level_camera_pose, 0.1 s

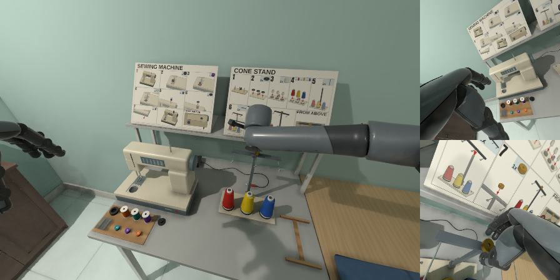R 191 410 532, 1 100 1, 57 -1 82, 37, tips 16 20 124, 26 73 125, 6 74 125, -13 40 66. L -315 209 204, 4 100 6, 13 5 -99, 96, tips 17 13 122, 29 -106 123, 6 -107 125, -18 -107 121. Base. Head -3 34. Camera 728, 0 56 83, 100 0 0
R548603383501600501557499582037t500500500i500500500m500500500r500500500 L421552301504600506513505401096t500500500i500500500m500500500r500500500 B500500500 E500500

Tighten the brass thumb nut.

R548602383501600500538500593038t500499500
